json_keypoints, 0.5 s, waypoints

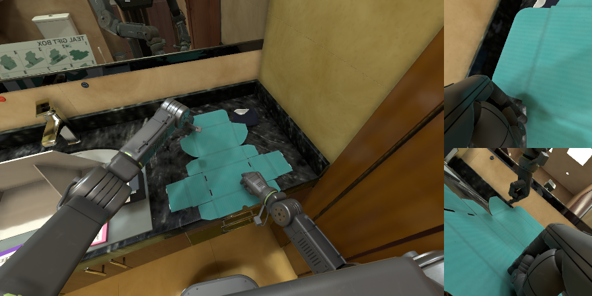R 449 -146 10, 52 23 -82, 75 33 57, 0, tips 18 37 67, 14 40 104, 5 36 63, -9 34 56, -18 32 50. L 666 34 78, -1 18 -98, -92 39 8, 0, tips 18 -37 68, 14 -47 106, 5 -37 62, -8 -34 56, -19 -32 50. Base. Head -10 51. Camera 126 -11 638, 62 -11 -78, -17 -98 0
{"right": {"points": [386.7, -173.8, 108.1, 441.7, -149.1, 3.8, 456.7, -142.4, 15.3], "thumb": [17.9, 37.2, 67.3], "index": [14.4, 39.7, 104.3], "middle": [5.2, 36.4, 62.7], "ring": [-8.6, 34.1, 56.0], "little": [-18.5, 32.3, 50.4]}, "left": {"points": [667.2, 12.0, 195.9, 656.9, 37.7, 78.7, 675.2, 29.9, 77.1], "thumb": [17.8, -37.4, 67.9], "index": [14.2, -46.7, 106.4], "middle": [4.9, -37.0, 62.1], "ring": [-8.4, -33.7, 55.8], "little": [-18.6, -32.2, 49.9]}, "base": [0.0, 0.0, 0.000], "head": [-0.175, 0.891]}

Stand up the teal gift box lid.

{"right": {"points": [388.1, -173.3, 97.3, 441.5, -149.3, -7.9, 456.6, -142.5, 3.3], "thumb": [17.9, 37.4, 67.4], "index": [17.4, 28.1, 99.4], "middle": [5.2, 36.1, 62.6], "ring": [-8.7, 34.1, 55.9], "little": [-18.4, 32.3, 50.3]}, "left": {"points": [665.9, 9.0, 194.2, 654.3, 34.5, 77.1, 672.6, 26.6, 75.3], "thumb": [17.8, -37.5, 68.0], "index": [16.3, -28.8, 99.6], "ring": [-8.4, -33.3, 56.2], "little": [-18.6, -32.2, 49.8]}, "base": [-0.3, 0.1, 0.000]}
